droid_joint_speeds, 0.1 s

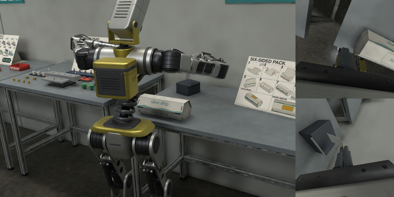R joints 67 38 -69 72 89 -29 -122, 679 -147 992, 68 57 -46, 21 45 87, 0. L joints 98 42 -103 125 91 -80 82, 340 131 956, 0 0 -100, 0 -100 0, 0. Torso joints 429. Base. Camera -1377 -701 1545, 87 37 -33, 37 -93 -6

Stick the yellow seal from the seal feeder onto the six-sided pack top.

[-0.16, 0.43, 0.16, 0.78, 0.25, -0.20, -0.22, 1.00, 0.00, 0.01, 0.00, 0.00, 0.00, 0.00, -0.01, 1.00, 0.000, 0.000, 0.000, 0.00]
